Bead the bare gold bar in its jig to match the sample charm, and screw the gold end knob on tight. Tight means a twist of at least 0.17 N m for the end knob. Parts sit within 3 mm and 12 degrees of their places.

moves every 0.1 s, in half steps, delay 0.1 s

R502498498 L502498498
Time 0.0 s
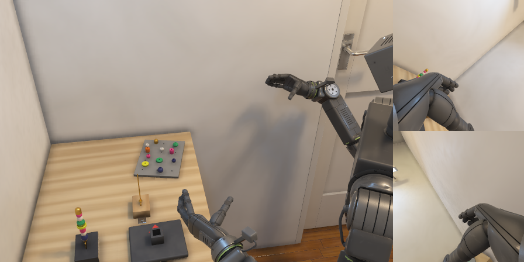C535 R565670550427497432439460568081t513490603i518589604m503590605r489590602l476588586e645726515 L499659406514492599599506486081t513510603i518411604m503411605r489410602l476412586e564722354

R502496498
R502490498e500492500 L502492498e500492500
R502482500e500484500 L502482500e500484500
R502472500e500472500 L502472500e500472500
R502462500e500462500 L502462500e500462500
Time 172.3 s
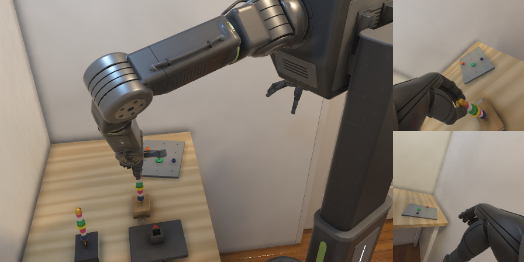C535 R563674532451586486425466556081t513490603i518589604m503590605r489590602l476588586e654631475 L452690464500600501513501401007t512470604i519450605m505452604r492466551l483467546e461586398

L501498496500650500500r500499498l500499498
L500498498500654500500
L500498498500658500500
L500498500498658500500
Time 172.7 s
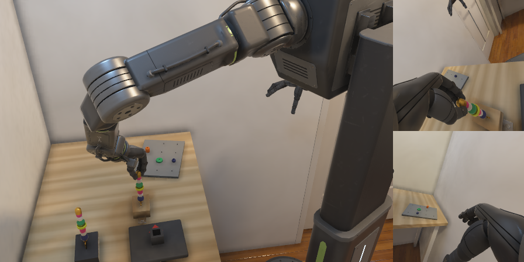C535 R563674532451586486425466556081t513490603i518589604m503590605r489590602l476588586e654631475 L452690464500600500451500413007t513470604i519449605m505453604r492466549l482466544e459590404

L500498500498658500500i499512495m499506497r499499499l500499499
L500498502498658500500
L500498502498658502500e481520598
L501498504498660502500t502480492i497514495m500506498r500499499e478494606
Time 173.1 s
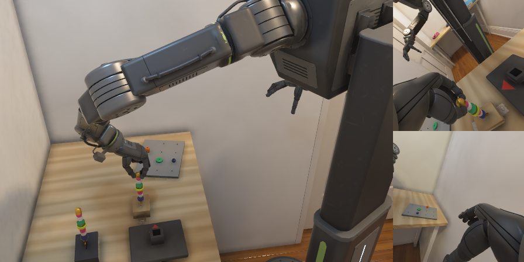C535 R563674532451586486425466556081t513490603i518589604m503590605r489590602l476588586e654631475 L452690463500600501403500477006t513470603i520449605m505454604r492465548l482465543e456597416

L501498504498660502500e478472610
L499498504498646502500e479460604
L498496502498604502500t502482492i497516494m501504498
hold
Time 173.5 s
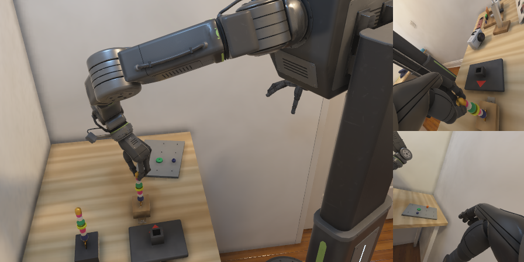C535 R563674533451586486425466556081t513490603i518589604m503590605r489590602l476588586e654631475 L452690464500600501418500557004t512468603i521448605m504455604r492464547l482465543e452595431

L500498498t502484493i497515494m500502499
Lt502486494i496511496m500502499
L502498498500504500500t503487495i496512495m500502499
Lt503492498i497510497m500499501
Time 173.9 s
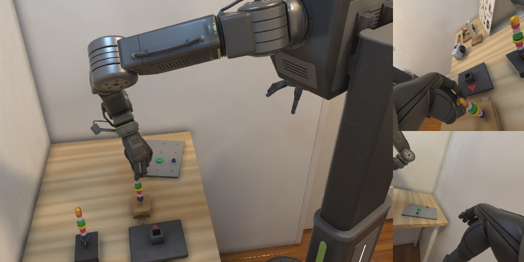C535 R563674533451586486425466556081t513490603i518589604m503590605r489590602l476588586e654632475 L451690464500600500442500581004t511468603i522449605m505455604r492464547l482465542e451593436

Li497511496
Lt503491497
Lt502494498i498507498
Lt500498500i500502500
L502496498500486500500t500501500i501499500
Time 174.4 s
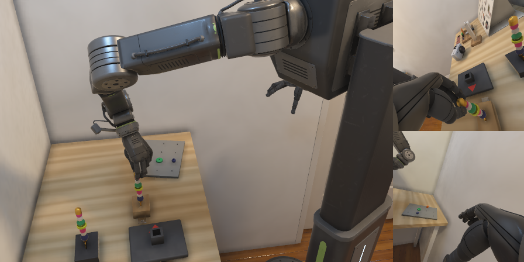C535 R563674533451586486425466556081t513490603i518589604m503590605r489590602l476588586e654632475 L451690464500600500443500582006t511470604i520449606m505454605r492464547l482465542e451593436

L502498498500444500500t500501500i501499500m500498500
L501498496500400500500t500502500i500498500m500497500e502502462
L501498496500366500500t500502500i500498500m500497500
L501498496500350500500t501506500i500495499m500493500r500500501l500501501
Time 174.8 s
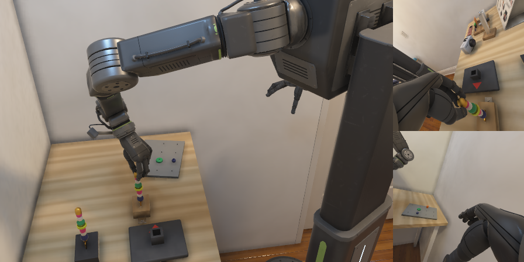C535 R563674533451586486425466556081t513490603i518589604m503590605r489590602l476588586e654632475 L452690464500600500422500562010t511472604i521446606m505451605r492464547l482465542e452593434

L501498496500342500500i499497499m500493500r500502505l500502504e508492416
L500498498500340500500t501504500r500501504l500501503
L500498498502340500500t501502500i499500500r500502503l501502503
L502498498502340500500r500501504l501501504
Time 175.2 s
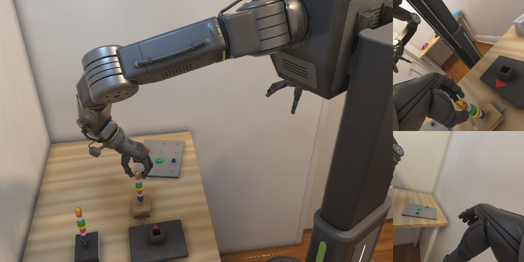C535 R563674532451586486425466556081t513490603i518589604m503590605r489590602l476588586e654632475 L452690464500600500400500496021t512477604i520443605m505445605r492466550l482466545e453592423

L503498496502340500500
L503496496502338498500r500499503
L503496496502338498500r500500501
L503498496500340500500r500500501l500500501
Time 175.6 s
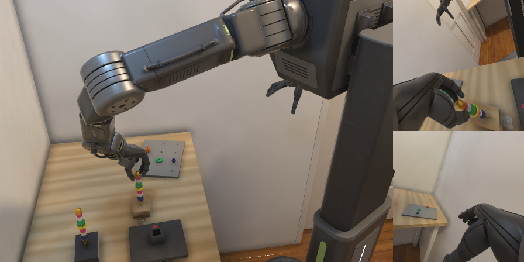C535 R563674532451586486425466556081t513490603i518589604m503590605r489590602l476588586e654632475 L452690464500600500444499417022t512478604i520443605m505444605r492466555l482468549e457589407

L502498498500340500500
L504496499502354500500
L504494499502394500500
hold
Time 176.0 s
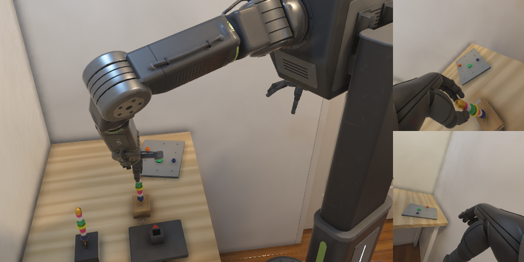C535 R563674532451586486425466556081t513490603i518589604m503590605r489590602l476588586e654632475 L452691464500600500520500402022t512478604i520443605m505444605r492466555l482468550e460586399

hold
hold
hold
hold
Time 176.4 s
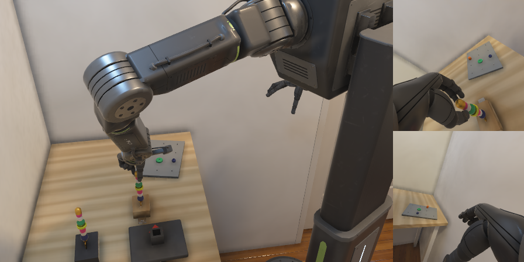C535 R563674532451586486425466556081t513490603i518589604m503590605r489590602l476588586e654632475 L452690463500600500537500407022t512478604i520443605m505444605r492466555l482468550e461586398

Lt500497500i500503500m501503500
Lt500496500i500504500m501504500
Li500505500m500504500
Lt500497500i500505500m500504500
Lt500497500i500505500m500504500
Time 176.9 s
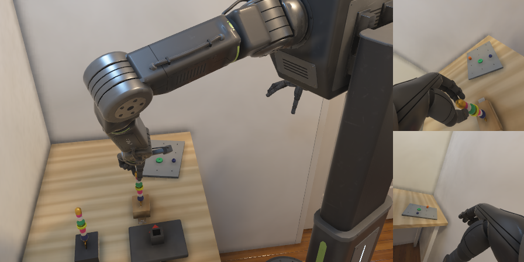C535 R563674532451586486425466556081t513490603i518589604m503590605r489590602l476588586e654632475 L452690463500600500537500407015t512475604i520447605m506447605r492466555l482468550e461586398

hold
Lt500499500i500501500m500501500
Lt501490497i499504498m499504498r500500499l500499499
Lt502481493i498508497m499508496r500500497l500500498
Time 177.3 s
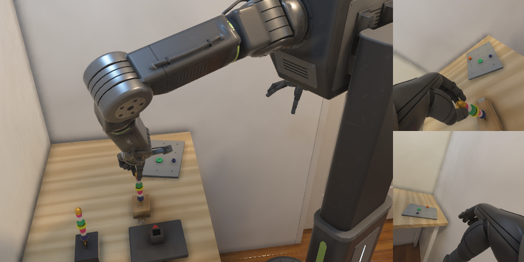C535 R563674532451586486425466556081t513490603i518589604m503590605r489590602l476588586e654632475 L452690463500600500537500407011t512474604i520450606m506450605r492466555l482468550e461586398

Lt503478491i498510496m499510495l501500498
L502498500500506500500r500500497l501500498
L502498500500526500500i498511496m500511495l501500498
L500498500500550500500r500500498l500500498
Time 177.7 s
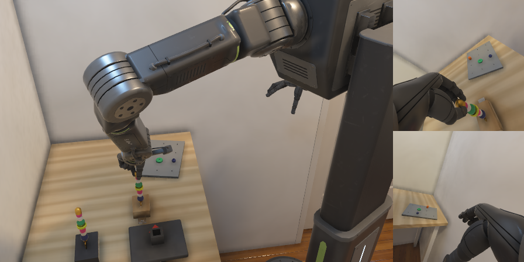C535 R563674532451586486425466556081t513490603i518589604m503590605r489590602l476588586e654632475 L452690463500600500537500407007t512470603i520451605m504450605r492466552l483467548e461586398

L502498500500568500500r500500498l500500498
L500500498500582500500e504514501
L500500498500606500500i497512495r500500498l500500498
L501500496500628502500t499480492m499508496l500499498
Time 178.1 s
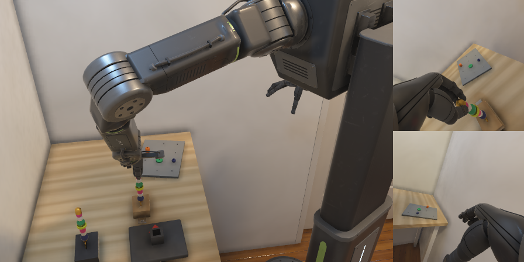C535 R563674532451586486425466556081t513490603i518589604m503590605r489590602l476588586e654632475 L452690464500600501508501400006t515470604i520451605m505452604r492467550l482467545e461586398

L499498496500644502500
L498498498500652500500r500499499
L498498500498656500500
L498498500498644500500t497481492l500499499
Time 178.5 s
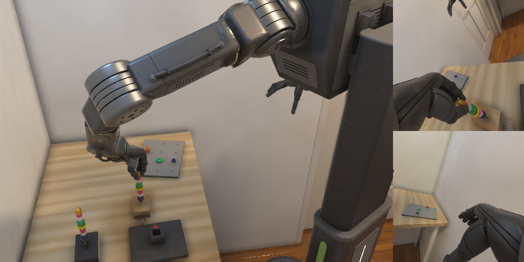C535 R563674532451586486425466556081t513490603i518589604m503590605r489590602l476588586e654631475 L452690463499600501442500418006t516470604i520451605m504453604r492466548l482466544e460592402

L498498500498604500500
Lr499499499
L502498502498526500500
Lt496481492
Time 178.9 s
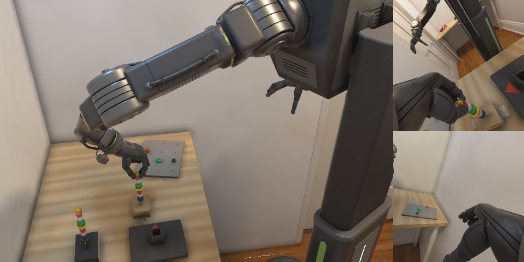C535 R563674533451586486425466556081t513490603i518589604m503590605r489590602l476588586e654631475 L451690463500600501405500467006t515470604i520451605m504453604r492465548l482465543e458598411

hold
hold
hold
L502498500500546500500
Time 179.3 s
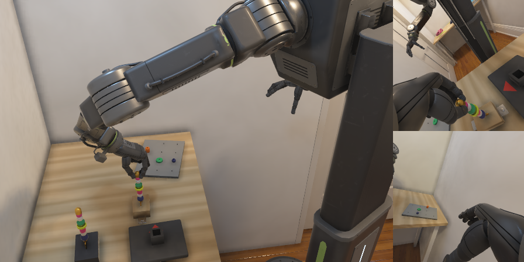C535 R563674532451586486425466556081t513490603i518589604m503590605r489590602l476588586e654631475 L451690463500600500404500471006t513470604i520451605m504452604r491465547l482465543e457599413

L502498500500592500500
L502500502500632500500e482510582
L501500504500650502500e475490599
L501498506500656502500e472468607
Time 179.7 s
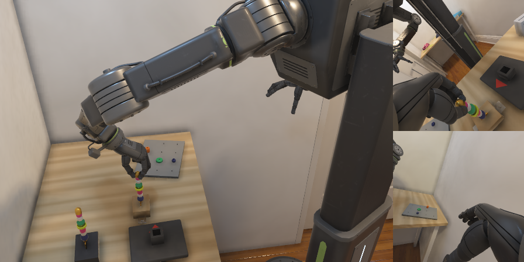C535 R563674532451586486425466556081t513490603i518589604m503590605r489590602l476588586e654631475 L452690463500600501400500505006t513470604i520451605m504452604r491465547l482465543e456601418

L499498504498652502500e475456603
L498496500498614502500t497481492m501509496r500499500
L498496500498570500500
L498498498
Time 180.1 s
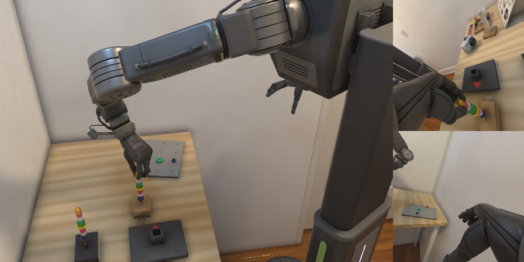C535 R563674533451586486425466556081t513490603i518589604m503590605r489590602l476588586e654631475 L452690464500600501432499573006t512470604i520451605m504452604r491465547l482465543e452596432

hold
Lt497481492i498511496m499508496
hold
L502498500500500502500t498486495i499508497m500506497
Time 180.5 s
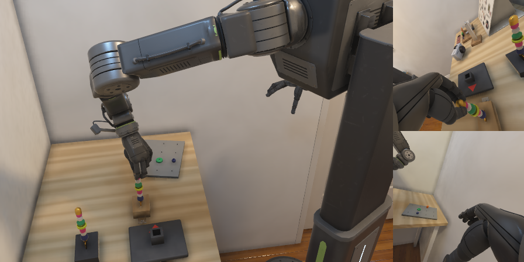C535 R563674533451586486425466556081t513490603i518589604m503590605r489590602l476588586e654632475 L451690464501600500442500582006t511470604i520452605m505451605r491464547l482465543e452595435

Lt500496499i500502499m500502499e499494508
L502496500500492502500t502501500i500499500m501500500e496486510
L502496498500456500500t501501500i499498500m501499500e496488499
L502498498500410500500t500502500i499498500m501498500
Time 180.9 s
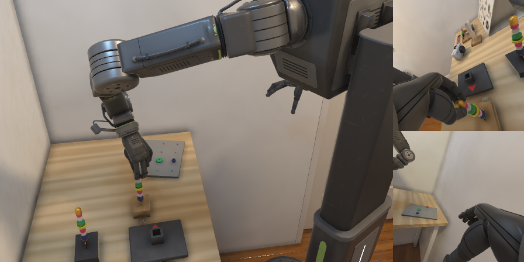C535 R563674533451586486425466556081t513490603i518589604m503590605r489590602l476588586e654631475 L451690464500600500442500582008t511471604i520451605m505450605r491464547l482465543e452594435

L501498496500374500500t500502500i500497500m500498500
L503498496500354500500t501505500i500494500m500495500r500501501l500500501
L501498496500348500500m500495500r500501504l501502502
L501498496500344500500r500501503l500502504
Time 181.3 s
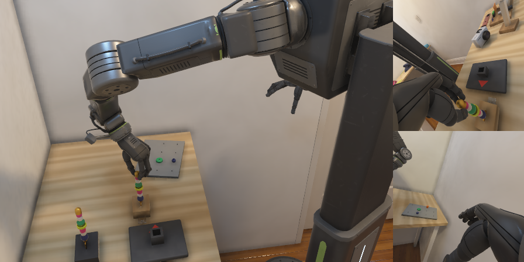C535 R563674533451586486425466556081t513490603i518589604m503590605r489590602l476588586e654632475 L452690464500600500409500541015t511475604i520447605m505447605r491464548l482465543e452594430

L501498496502344500500r500501506l500501503e516482403
L501498496502342500500r500501504
L503496496502342500500r500500504l500500501
L503498496502350498500r500500502l500500501
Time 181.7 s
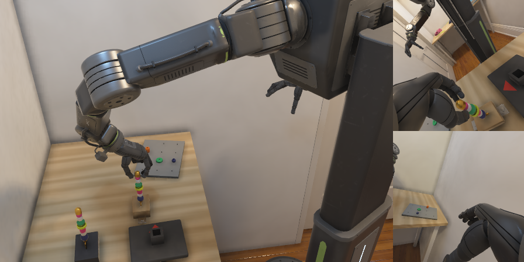C535 R563674532451586486425466556081t513490603i518589604m503590605r489590602l476588586e654632475 L452690464499600500407499463022t512478604i520443605m506444605r492466554l482467547e454592416

L501496496502388498500l500500501
L501496496l501500501
L500496498500470500500l501500501
Ll500500501
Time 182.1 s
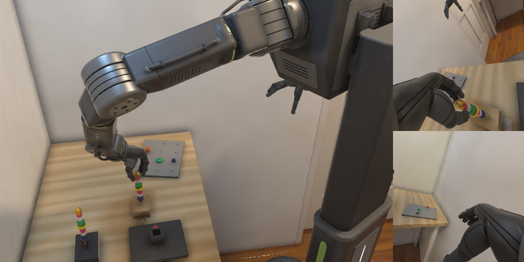C535 R563674532450586486425466556081t513490603i518589604m503590605r489590602l476588586e654631475 L452690463500600500449500414022t512478604i520443605m506443605r492466555l482467548e458588404

L502498500500496500500l500500502
hold
hold
Lt501498500i500503500m500503500
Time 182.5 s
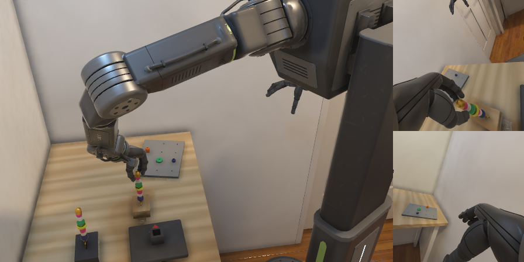C535 R563674533451586486425466556081t513490603i518589604m503590605r489590602l476588586e654631475 L452690463500600500453500412022t512478604i520443605m506443605r492466556l482467550e458588404

Lt501496500i500505500m500505500
Li500505500m500505500
Lt500497500i500505500m500505500
Lt500497500i500504500m500504500
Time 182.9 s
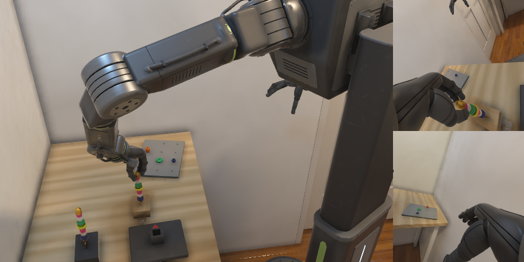C535 R563674532451586486425466556081t513490603i518589604m503590605r489590602l476588586e654631475 L452690463500600500453500412015t513475604i520448605m506448605r492466556l482467550e458588403

hold
Lt500497499i500502499m500503499
Lt501488496i499505498m499506497r500500498l500500498
Lt502480492i498509496m499510494
Lt502479491i498510496m499511494r500500497l501500498
L502498502500508500500t501487496i499505498m500508496l501499498
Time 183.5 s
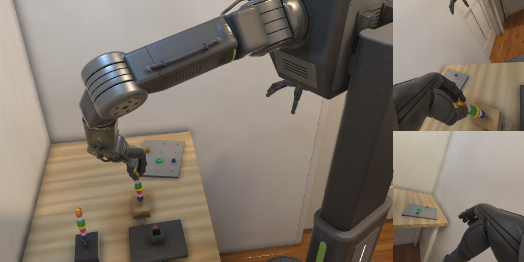C535 R563674532451586486425466556081t513490603i518589604m503590605r489590602l476588586e654631475 L452690463500600500453500412007t513471603i519453604m505451605r492466554l482467548e458588403

L502498502500546500500r500500498
L502498502500590500500t500488496r500500498l500500498e481518554
L502500502500626500500r500500498l500500498
L498498502500636500500t499485494i499507497m499508496r500500498
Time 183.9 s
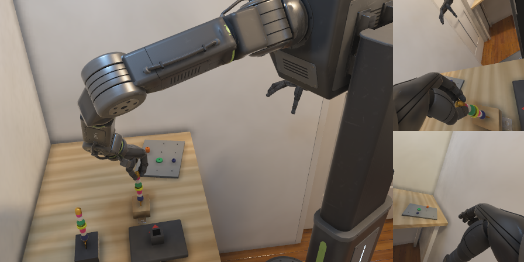C535 R563674532450586486425466556081t513490603i518589604m503590605r489590602l476588586e654631475 L452690463500600500432500426007t515471604i520453604m506451605r492466551l482467546e457589406

L498498502500606500500t498483493i499508497m499509496r500500498l500500498
L498498500498566500500t497482492m499510495r500500498l500499498
Li498508497r500499498
Lt495484494
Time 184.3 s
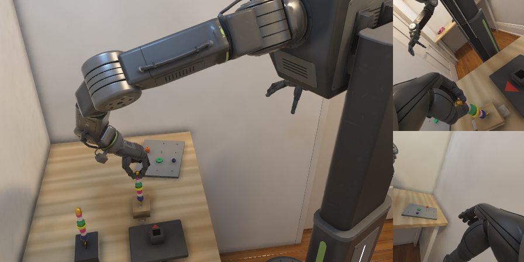C535 R563674533451586486425466556081t513490603i518589604m503590605r489590602l476588586e654631475 L451690464501600501404501471004t517469603i520453604m504451605r492466549l482466544e454593416

Lt494488496i498506498m501509496l500499499
Lt494491497i499505499m501508497r500499499
Lt494488495i499506498m500509496
Lt497492497i499503498m500506497
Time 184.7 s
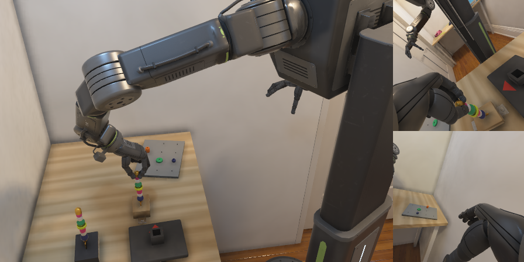C535 R563674532451586486425466556081t513490603i518589604m503590605r489590602l476588586e654631475 L451690463500600500404500473006t515471604i520453605m505451605r492465547l482465543e454593417

L502498500t500498499i500500499m500501499r500501501
L502496500500486500500t501500500i500499500m500499500
L504496499500452502500t500501500i500499500m500499500
L504496499500416502500t500502500i500498500m500498500e511478447
L505498497500390500500t500502500i500497500m500498500
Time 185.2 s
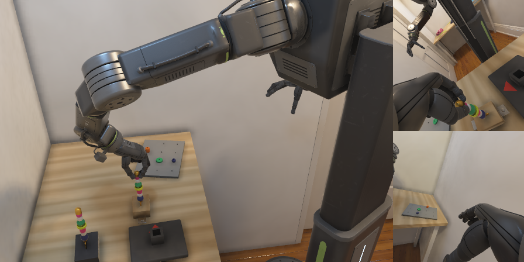C535 R563674533451586486425466556081t513490603i518589604m503590605r489590602l476588586e654631475 L451690464500600500405500467009t516472604i520452604m505449605r492466548l482465542e454593416

L504498499502376500500t499507501i500491501m500492500r500500502l500502502
L503498496502372500500t498507501i500491501l500501502
L503498496500370500500t497506500r500500504l500501504
L503498496500370500500t498503500i500497500
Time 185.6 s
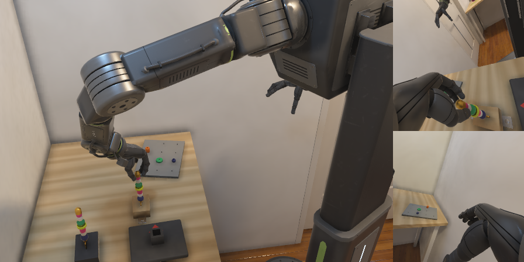C535 R563674532451586486425466556081t513490603i518589604m503590605r489590602l476588586e654632475 L452690464500600500440500420022t515478604i520444605m505442605r492466550l482466544e457589406

L502498498500370500500l501502503
L502498500502370500500t499501500r500500502l501501503e510486475
L502496500502384500500i500499500m501500500
L504496501502418502500r500500502
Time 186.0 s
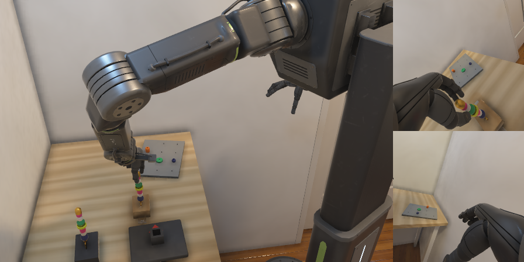C535 R563674532451586486425466556081t513490603i518589604m503590605r489590602l476588586e654631475 L452691463500600499503499400027t513481604i520441605m505441605r492466553l482468548e460586399

Ll500500501
L502498498r500500501
hold
L500498500500498500500
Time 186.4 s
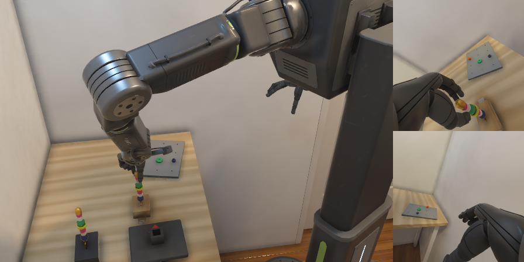C535 R563674532450586486425466556081t513490603i518589604m503590605r489590602l476588586e654631475 L452690463500600500537500407028t513481604i520440605m506441605r492466555l482467550e460585399

hold
hold
Lt500496500i500504500m500504500
Lt500491500i500510500m500510500
Lt500498500i500502500m500501500
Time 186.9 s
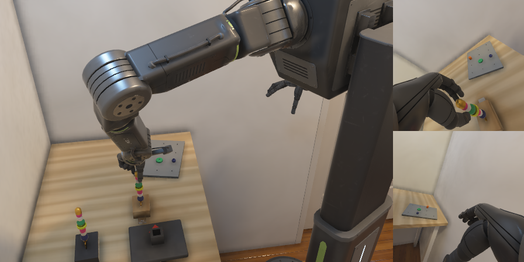C535 R563674532451586486425466556081t513490603i518589604m503590605r489590602l476588586e654631475 L452690463500600500538500407026t513480604i520441605m506442605r492466555l482467550e460585399

Lt500491498i499504499m499504498r500500499l500500499
Lt500498500i500504500m500504500r500500501l500500501
Li500504500m500504500
Lt500504501i500504500m500504501l500500501
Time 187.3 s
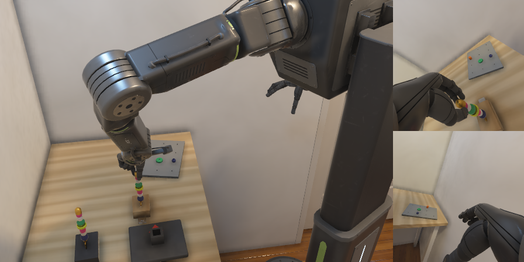C535 R563674532451586486425466556081t513490603i518589604m503590605r489590602l476588586e654631475 L452690463500600500538500407013t513473603i520447605m505447604r492466555l482467549e460585399

Lt501493498i499502499m500501499r500500499l500500499
Lt502483494i499505498m499504497r500500497l501500498
Lt502478491i498509496m499508495
L502498500500508500500t502482492i498511495m499510495r500500498l501500498
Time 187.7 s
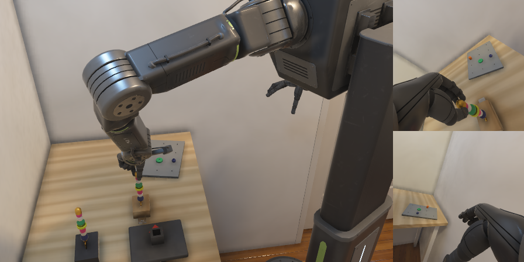C535 R563674532451586486425466556081t513490603i518589604m503590605r489590602l476588586e654631475 L452690463500600500538500407009t513472604i520449605m505450605r492466554l482467549e460585399

L502498500500528500500t503483493i498512495m500511495r500500498l500500498
L502498500500548500500r500500498l500500498
L502498500500564500500t503482493r500500498l500500498
L502498498500578500500i498510496m500509496r499500498l500500498e510516491
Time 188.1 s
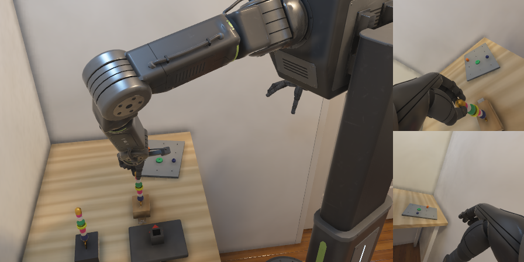C535 R563674532451586486425466556081t513490603i518589604m503590605r489590602l476588586e654631475 L452690463500600500528500404007t513471603i520451604m505451604r492466552l483467547e460585399

L500500498500590500500
L501500496500586500500t500481493i498511496m500507497r500500498l500499498
L500498498500562500500
Lt497482493r500499498
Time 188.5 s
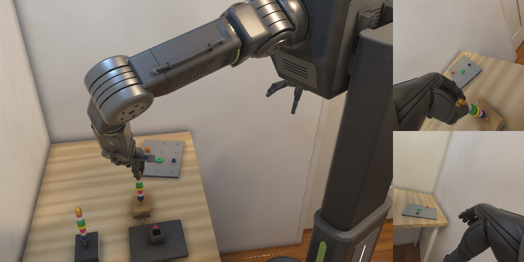C535 R563674532451586486425466556081t513490603i518589604m503590605r489590602l476588586e654631475 L452690463500600500485500401006t516470603i520451604m505453603r492466550l482467545e461588398

L502498500
hold
Lt495482492m499505497r500499499l500499499
hold
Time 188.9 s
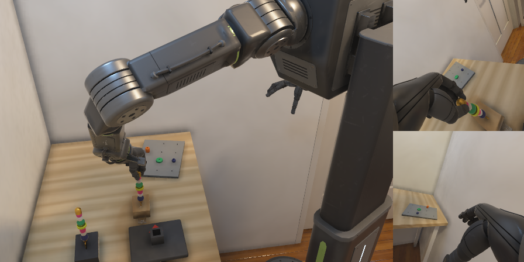C535 R563674532451586486425466556081t513490603i518589604m503590605r489590602l476588586e654631475 L452690463500600500471500404006t517470604i521450605m505453604r492465548l482466544e461589399

Lt497489496i498507497m500503498
Lt500499500i500501500m500501500r500501500l500501501
L502496500500490500500t501501500i500499500m501500500r500501501
L502498500500464500500t500502500i500499500m501499500
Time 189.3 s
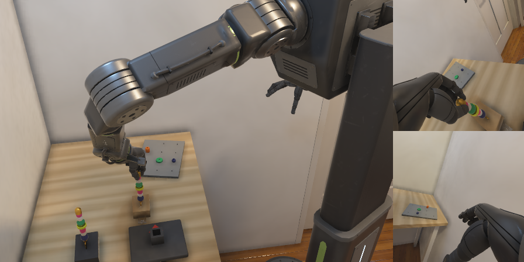C535 R563674532451586486425466556081t513490603i518589604m503590605r489590602l476588586e654631475 L452690463500600500471500404006t516470603i521450605m505452604r492465547l482465543e461589399

L502500498498438502500t500502500i500498500m501498500
L506500501500430500500t500502500i500498500m500497500
L506498503502438500500t498508500i500492500m500491500r500500502l501500501e491476507
L503496505502452500500t497507500i499493500m500490501r500502502l501500503
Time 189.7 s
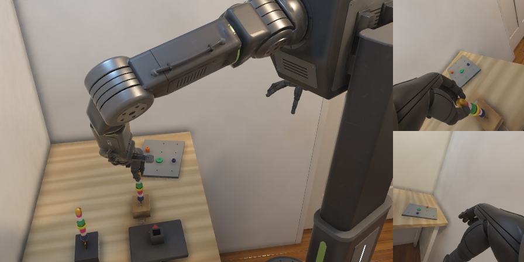C535 R563674532451586486425466556081t513490603i518589604m503590605r489590602l476588586e654631475 L452690463500600499494499400012t517473604i521447605m506450604r492466548l482467544e461587398

L501496504502460500500m500493501r500500505
L500496500500464500500t498502500i499499500r500500504
L501500496498466502500r500500502l500500501
L503500496498466502500t499501500r500500502l500500501
